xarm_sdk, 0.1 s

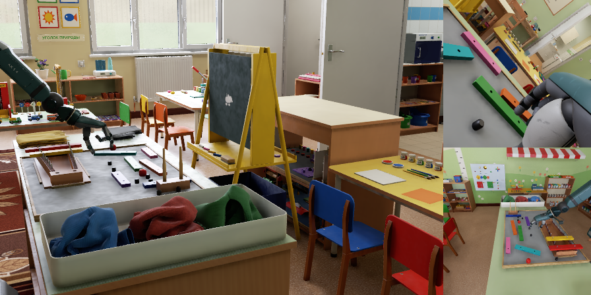R 168 616 87, 17 22 -96, 5 97 23, 35, tips 15 12 124, 15 82 126, 6 43 74. Base. Camera 1943 270 534, -88 41 -25, 43 90 0
arm.set_servo_cartesian([168.4, 616.3, 87.1, 166.5, 9.2, 175.1])
arm.set_gripper_position(312)
arm.move_thumb(14.9, 12.2, 124.2)
arm.move_index(14.8, 81.7, 125.5)
arm.move_middle(6.1, 43.3, 73.9)
base.move(0.0, 0.0, 0.0)

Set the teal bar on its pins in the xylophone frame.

arm.set_servo_cartesian([136.3, 631.1, 84.6, 167.9, 14.3, 183.3])
arm.set_gripper_position(314)
arm.move_thumb(15.0, 12.1, 124.2)
arm.move_index(14.9, 81.9, 125.5)
arm.move_middle(6.0, 43.3, 74.1)
base.move(0.1, 0.0, 0.0)
